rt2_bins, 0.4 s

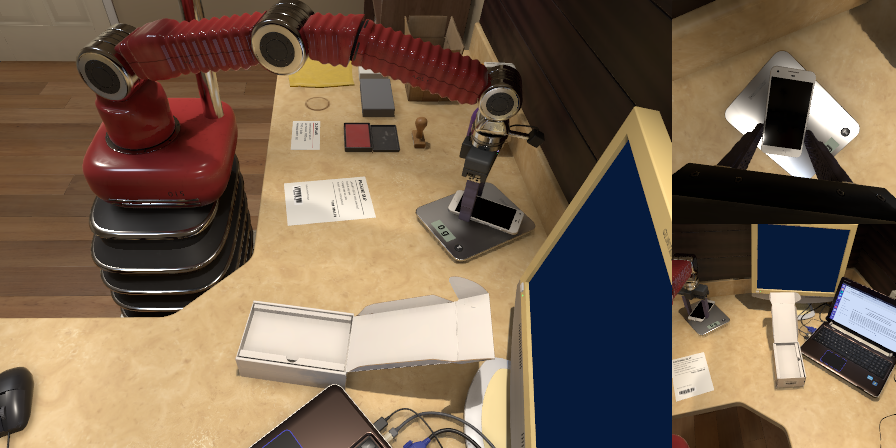R 233 766 801, 2 3 -100, 87 -49 1, 75. Camera 964 449 1533, -68 2 -74, 1 100 1

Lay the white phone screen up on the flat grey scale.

0 128 128 126 128 128 128 136
